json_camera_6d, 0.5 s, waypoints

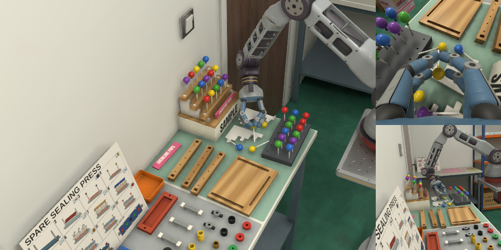R 250 -5 1873, 6 99 -14, -99 7 8, 0, tips 18 -4 146, 18 9 146, -18 19 147, -18 -19 147. Base. Camera 1350, -7 -73 -68
{"arm": {"position": [0.250, -0.005, 1.873], "rotation": [-0.094, -0.139, -0.986, -0.994, 0.073, 0.084], "gripper": 0.000, "thumb": [0.018, -0.004, 0.146], "index": [0.018, 0.009, 0.146], "middle": [-0.018, 0.019, 0.147], "ring": [-0.018, -0.019, 0.147]}, "base": [0.000, 0.000, 0.000]}

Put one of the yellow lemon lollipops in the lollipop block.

{"arm": {"position": [0.263, -0.013, 1.851], "rotation": [-0.551, 0.189, -0.813, -0.797, 0.167, 0.580], "gripper": 0.000, "thumb": [0.018, -0.001, 0.145], "index": [0.018, 0.004, 0.144], "middle": [-0.018, 0.015, 0.146], "ring": [-0.018, -0.015, 0.146]}, "base": [0.000, 0.000, 0.000]}
